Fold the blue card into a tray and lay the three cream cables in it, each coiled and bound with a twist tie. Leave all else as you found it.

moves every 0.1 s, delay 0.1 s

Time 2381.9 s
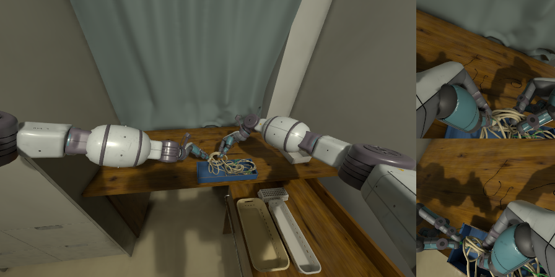C535 R518633398448552433464558573000t522546654i527564655m509556579e613573317 L496633393579561508534468412000t520449654i525436655m509444579e372544312 E500536

L501501499474481499500
L501499500475481498500
L501500499474481498500
L500499500474480498500
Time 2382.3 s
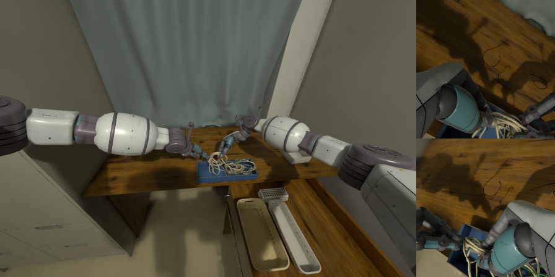C535 R518633398448552433464558573000t522546654i527564655m509556579e613573317 L496633393579561508551442437000t520449654i525436655m509444579e378538317 E500536

L501499500474480498500
L501499500474481498500
L501499500474481498500e515501510
L501499501475481498500
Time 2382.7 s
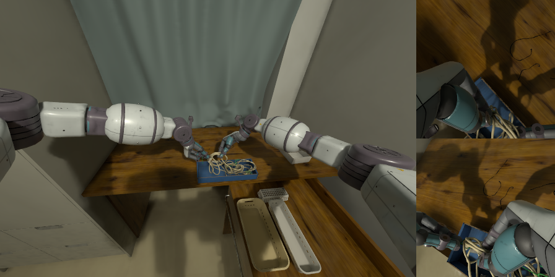C535 R518633398448552433464558573000t522546654i527564655m509556579e613573317 L496633392579561508561424479000t520449654i525436655m509444579e384536320 E500536

L501500501475481498500
L501499501474481498500e517503509
L500500501474480498500
L501499502475480497500
